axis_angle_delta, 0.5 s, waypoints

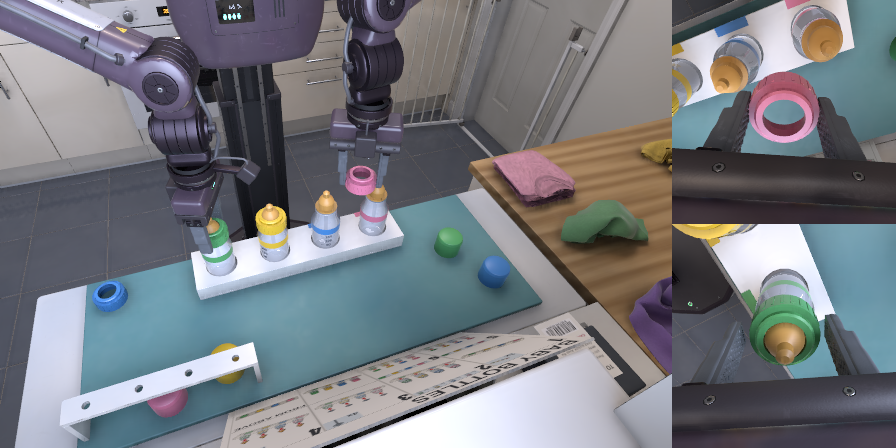R 397 -164 141, 0 0 -100, 93 -38 0, 66. L 422 104 210, 1 0 -100, 42 91 0, 53. Base. Camera 905 -138 670, -63 26 -73, 35 94 3

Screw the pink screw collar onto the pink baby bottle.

right position: 0.0 0.0 0.1; rotation: 0.00 0.00 1.00 60.4
left position: -2.0 4.6 -0.3; rotation: 0.00 0.03 1.00 20.4; gripper: 4.3
base: 0.0 0.0 0.0
